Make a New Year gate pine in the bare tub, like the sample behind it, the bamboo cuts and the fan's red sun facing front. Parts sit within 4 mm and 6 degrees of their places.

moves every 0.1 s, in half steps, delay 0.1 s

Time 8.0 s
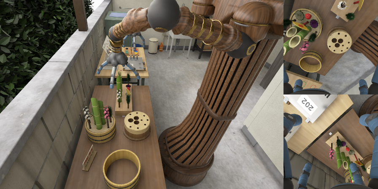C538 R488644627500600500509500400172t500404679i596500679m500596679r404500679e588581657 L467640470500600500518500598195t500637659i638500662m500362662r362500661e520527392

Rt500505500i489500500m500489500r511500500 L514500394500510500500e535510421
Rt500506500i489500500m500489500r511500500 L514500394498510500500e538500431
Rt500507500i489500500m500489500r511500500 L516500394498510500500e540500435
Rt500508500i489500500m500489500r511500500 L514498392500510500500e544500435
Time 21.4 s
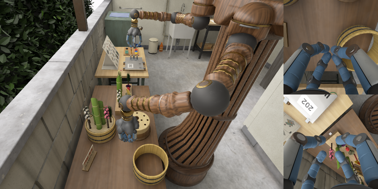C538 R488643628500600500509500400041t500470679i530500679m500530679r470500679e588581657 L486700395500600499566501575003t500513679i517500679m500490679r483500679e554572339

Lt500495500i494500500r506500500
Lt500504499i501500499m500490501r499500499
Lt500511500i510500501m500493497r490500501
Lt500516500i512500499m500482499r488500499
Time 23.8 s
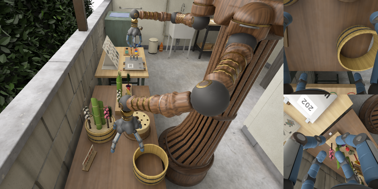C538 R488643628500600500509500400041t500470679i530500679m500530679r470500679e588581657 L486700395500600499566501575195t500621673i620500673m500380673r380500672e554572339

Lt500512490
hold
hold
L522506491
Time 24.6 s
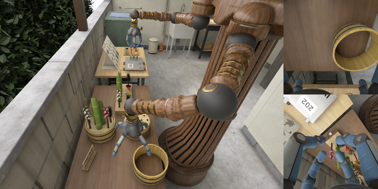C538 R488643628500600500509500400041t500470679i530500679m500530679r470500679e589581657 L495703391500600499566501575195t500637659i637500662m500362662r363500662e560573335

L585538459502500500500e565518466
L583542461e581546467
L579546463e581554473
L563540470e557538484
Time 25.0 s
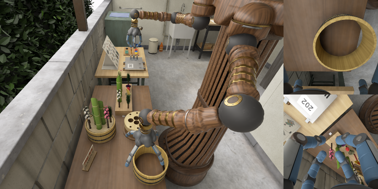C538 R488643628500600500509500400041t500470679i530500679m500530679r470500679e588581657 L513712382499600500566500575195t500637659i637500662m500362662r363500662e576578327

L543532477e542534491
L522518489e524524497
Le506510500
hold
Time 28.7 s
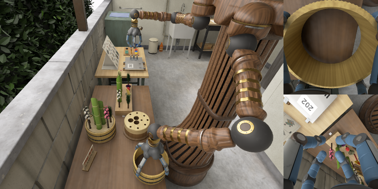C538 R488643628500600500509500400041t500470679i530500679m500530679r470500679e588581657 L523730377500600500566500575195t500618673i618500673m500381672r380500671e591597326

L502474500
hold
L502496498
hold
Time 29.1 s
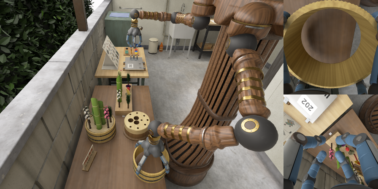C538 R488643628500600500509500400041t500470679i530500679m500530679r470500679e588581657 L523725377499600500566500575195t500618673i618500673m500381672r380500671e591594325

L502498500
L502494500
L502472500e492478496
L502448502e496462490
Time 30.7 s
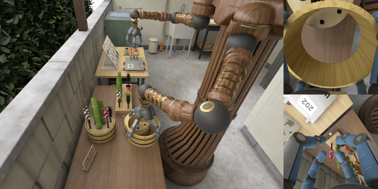C538 R488643628500600500509500400041t500470679i530500679m500530679r470500679e588581657 L510700423500600500566500575195t500618673i618500673m500381672r379501671e559592339

L472500603e427528574
L475502599e435526574
L479504581e450522562
L486504558e464518549
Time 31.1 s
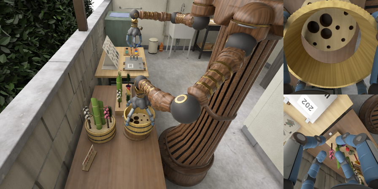C538 R488643628500600500509500400041t500470679i530500679m500530679r470500679e588581657 L503700447500600500566500575195t500618673i618500673m500381672r379501671e543598355

L493500530e481510527
Li482500507m502515506r517500507e496504508
hold
hold
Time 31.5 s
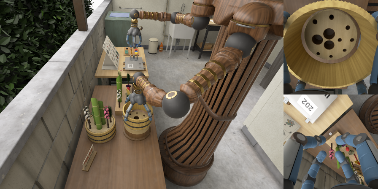C538 R488643628500600500509500400041t500470679i530500679m500530679r470500679e588581657 L501701455500600500566500575195t500618673i618500673m500381672r379501671e538600362

L502510498
L500520500502500500500
L500526500
L502530498
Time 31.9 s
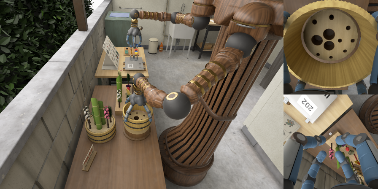C538 R488643628500600500509500400041t500470679i530500679m500530679r470500679e588581657 L501703455500600500566500575195t500618673i618501673m500381672r379500671e539602362

L502540498e498516514
L502550498
L502554498
L502556498
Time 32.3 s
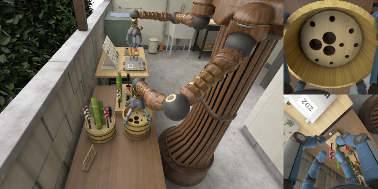C538 R488643628500600500509500400041t500470679i530500679m500530679r470500679e588581657 L501712455500600501566500575195t500618673i618501673m500381672r379500671e539606364

L502556498e501528520
L504552498e499524520
L502542500e499522518
L502530498
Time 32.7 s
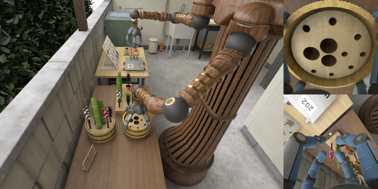C538 R488643628500600500509500400041t500470679i530500679m500530679r470500679e588581657 L501724455500600501566500575195t500618673i618501673m500381672r379500671e541613367

L502514498
hold
Lt500489504m500515506
hold
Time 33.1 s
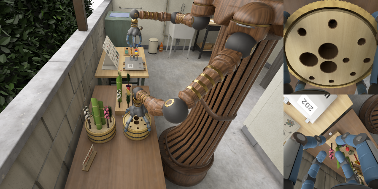C538 R488643628500600500509500400041t500470679i530500679m500530679r470500679e588581657 L501729455500600500566500575195t500618673i618501673m500381672r379500671e541615369

R500498494t500497500i503500500m500503500r497500500 L502500498500500500500t500492503i486500505m500511505r512501505
R497500482500504500500 Lt500498501i495500502m500504502r504500502
R491502464498508500500i503500500r497500500 L502498498t500501500i501500500m500499500r499500500
R480502437498510500500 Lt500501499i501500499m500499499r499500499
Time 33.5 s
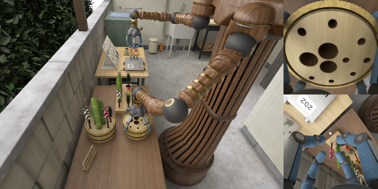C538 R488644625500600499507499400045t500467679i532500679m500532679r468500679e587582657 L501729455500600500566500575195t500619673i619501672m500380671r378501671e541615369

R471502415498512500500 L502496498t500502499i501500499m500499499r499500499
R467500403498514500500e433508480 L500482498t500502498i501500498m500498498r499500498
R467500399496516500500e429506476 L500464498t500507494i507500495m500493496r494500496
R467498399496518502500e429512472 L502440498t500514488i515500491m500485492r486499492
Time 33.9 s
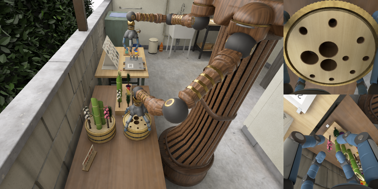C538 R481644607501600498497498400047t500467679i533500679m500533679r467500679e576584654 L500727455500600500566500575195t500621671i621501671m500378670r377501669e541614368

R467498399496520502500e429516468 L506418494t500514489i516500492
R467498399494520502500e427514463 L511408484m500490495
R467498399494520502500e429514462 L513408468r496500498
R467504399496520502500e429516458 L520420447m500498499
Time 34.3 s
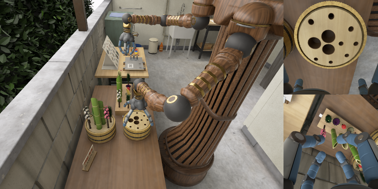C538 R473645584499600494481494402047t500467679i533500679m500533679r467500679e561586647 L502709453499600500566500575195t500636659i638500662m500363662r365500663e540606362

R467512399496520502500e432520454 L528436429
R469524401494520502500e438526452 L535456413
R471538407496520504500 L537472405
R475556417496520504500 L537486403e568470436
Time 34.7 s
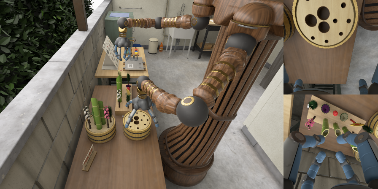C538 R465649563498600492466491406047t500467679i533500679m500533679r467500679e547590638 L508696436499600501566500575195t500637659i638500662m500362662r362500662e549595348

R476570429496518504500 L537496403e570468440
R482584445496516504500 L539498405e572468444
R487594462496516504500 L537498405e574472450
R493600476496516504500 L537500405e576470455
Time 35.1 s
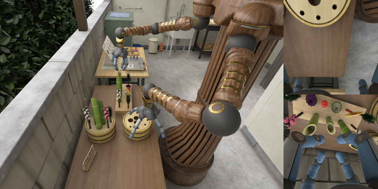C538 R459666548495599490454488412047t500467679i533500679m500533679r467500679e539600628 L516695415499600501566500575195t500636659i638500662m500362662r362500662e566588333

R498604488498514504500 L537500403e577468459
R502606496498508502500 L539500403e575466465
R502604500498504502500 L537498405e575466469
R502596504500502502500 L537498405e573468474
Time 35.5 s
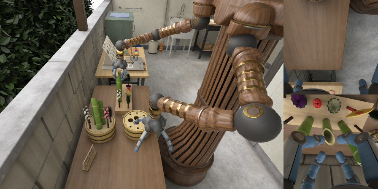C538 R459686544493599488446487417047t500467679i533500679m500533679r467500679e541613623 L523695396499600501566500575195t500636659i638500662m500362662r362500662e585581324

R502584504 L537500405e569464478
R502566502 L537500405e569466482
R502546502 L537498405e567468486
R504524502 L537498405e562470490
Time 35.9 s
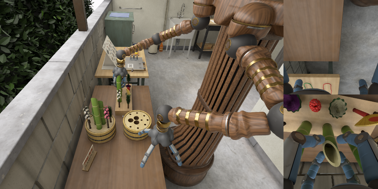C538 R458707545493599488446486417047t500467679i533500679m500533679r467500679e544621619 L532695372500600501566500575195t500636659i638500662m500362662r362500662e602573318

L537500409e554472494
L531498425
L522498447
R500500502 L511498472
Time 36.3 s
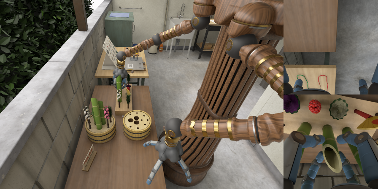C538 R459709545493599488446486417047t500467679i533500679m500533679r467500679e544622618 L539695353500600501566500575195t500636659i638500662m500362662r362500662e616566316

L504498494
hold
hold
hold
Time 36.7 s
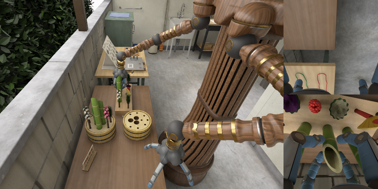C538 R458709545493599488446486417047t500467679i533500679m500533679r467500679e544622618 L540696351500600501566500575195t500636659i638500662m500362662r362500662e619565316

hold
L502498504
R502498504 L502498506
hold
hold
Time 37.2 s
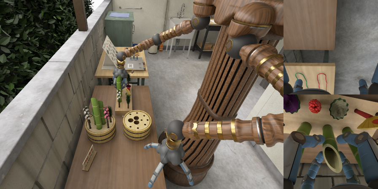C538 R458709545493599488446486417047t500467679i533500679m500533679r467500679e544622618 L540696352500600500566500575195t500636659i638500662m500362662r362500662e618565316

hold
Rt500505500i495500500m500496500r505500500
hold
Rt500505500i495500500m500496500r505500500
Rt500505500i494500500m500495500r506500500
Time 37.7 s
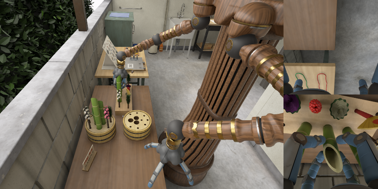C538 R458709545493599488446486417041t500470679i530500679m500531679r470500679e544622618 L540696352500600500566500575195t500636659i638500662m500362662r362500662e618565316

Rt500505500i495500500m500495500r505500500
Rt500503500i498500500m500495500r503500500
Rt500503498i495500497m500496498r505500497
Rt500508496i488500494m500489495r512500494
Rt500512493i482500490m500483490r518500490
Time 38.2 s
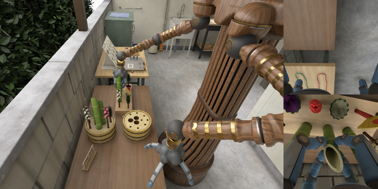C538 R458708545492599488446486417034t500473680i527500680m500527680r473500680e544622618 L540695352500600500566500575195t500636659i638500662m500362662r362500662e618565316

Rt500513493i481500490r519500490
R502488502t500512494i482500491r518500491
R502470500
R502444502
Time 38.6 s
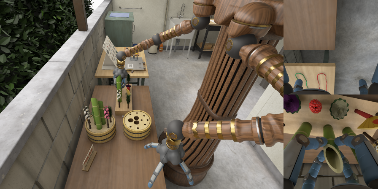C538 R458708545493599488446486417032t500475678i526500679m500526678r474500679e544622618 L540696352500600500566500575195t500636659i638500662m500362662r362500662e618565316

R502420502500502500500
R508406502500506500500e489464520
R518400503498510500500e493462524
R536408503498512500500e507472526
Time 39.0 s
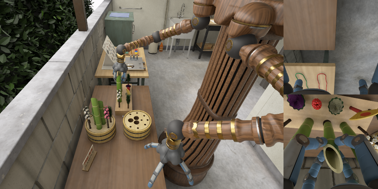C538 R459692545492599489444486418032t500475679i526500679m500526678r474500679e543616622 L540696352500600500566500575195t500636659i638500662m500362662r362500662e618566316

R560426504500514500500e523486529
R582454505500518498500e539502529
R596478501500520498500e551516528
R600494487500520498500e547526518
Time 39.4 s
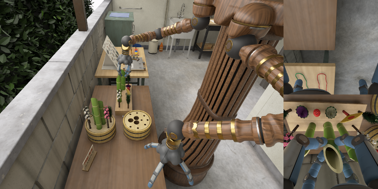C538 R471676546490599490435486425032t500475679i526500679m500526678r474500679e549613629 L540695352500600500566500575195t500636659i638500662m500362662r362500662e618566316

R595500463498522498500e530532499
R582502439498522498500
R563502418500522498500
R547502404500524498500
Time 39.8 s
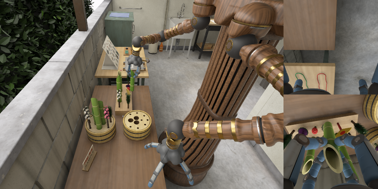C538 R491675538488599491424485437032t500475679i526500679m500526678r474500679e557619630 L540695352500600500566500575195t500636659i638500662m500362662r362500662e618566316

R536500399500526498500
R531498401500524498500e441528424
R531498401500524500500e426498431
R531500401498524500500e416476433
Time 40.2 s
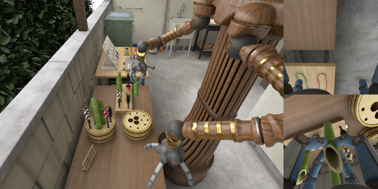C538 R499675516488599494413486453032t500475679i526500679m500526678r474500679e546628615 L540696352500600500566500575195t500636659i638500662m500362662r362500662e618566316

R531500401498524500500e423480425
R529498403498524500500e427480415
R529498401498522500500e433484408
R529498401498520500500e437480404
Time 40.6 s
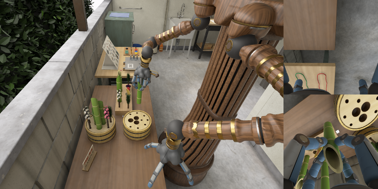C538 R505675494487599496406486470032t500475679i526500679m500526678r474500679e529623598 L540695352500600500566500575195t500636659i638500662m500362662r362500662e618566316

R527498401498520500500e443478400
R519498405498520500500e459492399
R507498412498516500500e475504403
R486498431498512502500e485502425
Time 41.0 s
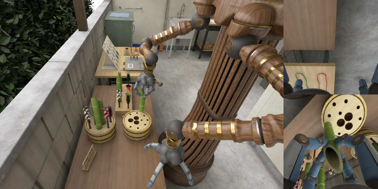C538 R510675471487599499402487486032t500475679i526500679m500526678r474500679e517620575 L540696352500600500566500575195t500636659i638500662m500362662r362500662e618566316

R461498461498510502500e490496456
R451504484498508500500e493494482
R454512498498506500500e496498494
R470512501498504502500e500500498
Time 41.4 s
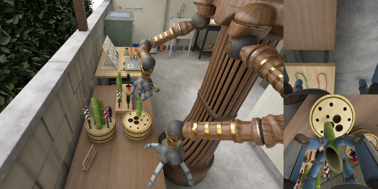C538 R504676460487599500401487494032t500475679i526500679m500526678r474500679e514619564 L540696352500600500566500575195t500636659i638500662m500362662r362500662e618565316

hold
R500500502
hold
hold
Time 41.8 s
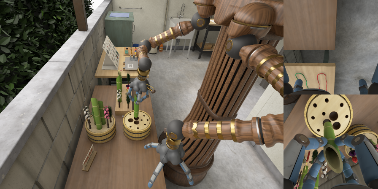C538 R499678460486599500401486496032t500475679i526500679m500526678r474500679e514619564 L540696352500600500566500575195t500636659i638500662m500362662r362500662e618565316

R504504504
R508512506
R506516504
R504518502
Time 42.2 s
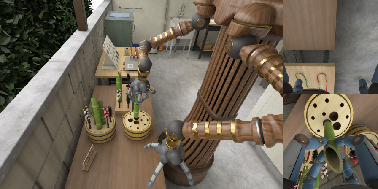C538 R500679460486599500401486496032t500475679i526500679m500526678r474500679e514620564 L540696352500600500566500575195t500636659i638500662m500362662r362500662e618565316

R502520502
R502522504
R502528504
R500536502t500512494i482499491m499484492r517499491e506510498
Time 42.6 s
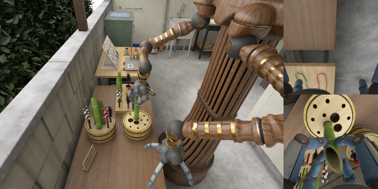C538 R500684460486599500401486496032t500475679i526500679m500526678r474500679e516623565 L540696352500600500566500575195t500636659i638500662m500362662r362500662e618565316

R500536502e504508498
R500530504498500498500e506510498
R500522502e506510498
R502516502e502504496
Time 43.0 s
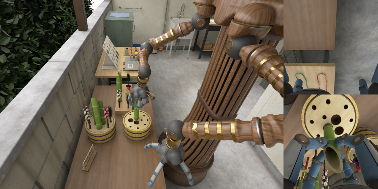C538 R500692460487599499401487496032t500475679i526500679m500526678r474500678e518625565 L540696352500600500566500575195t500636659i638500662m500362662r362500662e618565316

R504508502e500502496
hold
hold
hold
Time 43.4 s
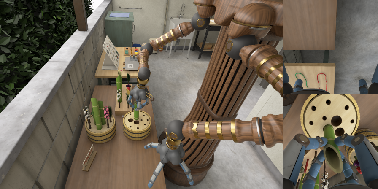C538 R500694460487599499401487496033t500474679i526500679m500527678r474500679e518626565 L540696352500600500566500575195t500636659i638500662m500362662r362500662e618566316

R502498502t500506497i491499496m500492496r509500496
Rt500499500i499500500m500499500r501500500
Ri501500500m500501500r499500500
R502494502t500499500i502500500m500502500r499500500
R502482502t500498499i502500499r498500499
R502466502t500497499i502500499m500502499r498500499
R502440502i502500500m500502500r497500500
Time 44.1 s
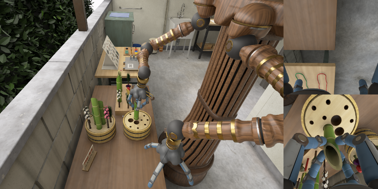C538 R500692460487599499401487496037t500472678i529500679m500529678r472500679e518626565 L540696352500600500566500575195t500636659i638500662m500362662r362500662e618566316

R500420502t500498500r498500500e478466491
R502422504e476464493
R500436512i501500500r499500500
R493456538502498500500
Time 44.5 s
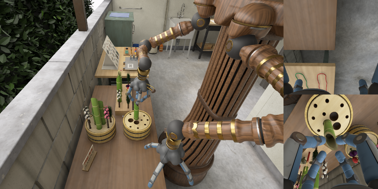C538 R500676461487599499401487496041t500470678i530500679m500530678r470500678e514620565 L540696352500600500566500575195t500636659i638500662m500362662r362500662e618565316

R486474566502496500500t500499501
R483486585500494498500e513488577
R481492597500492498500e521488589
R478496603500492498500e527488591
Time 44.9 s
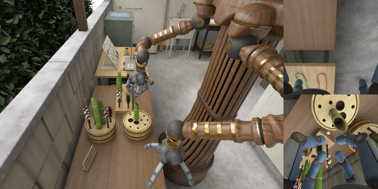C538 R496671476487599499401487492042t500469679i531500679m500530678r469500678e515617577 L540695352500600500566500575195t500636659i638500662m500362662r362500662e618565316

R478496603500492498500e531488589
R479496601502490498500e533484585
R481498599502488498500e537482581
R478500601502488498500e541482579
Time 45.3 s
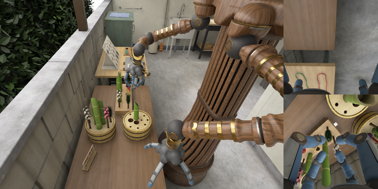C538 R491670498489599498402488485042t500469679i531500679m500530678r469500678e523614598 L540695352500600500566500575195t500636659i638500662m500362662r362500662e618566316

R478500603502490498500e543482576
R478500603502490498500m500501501e544480572
R478502601500488498500e546480568
R478510601500488498500e548482562
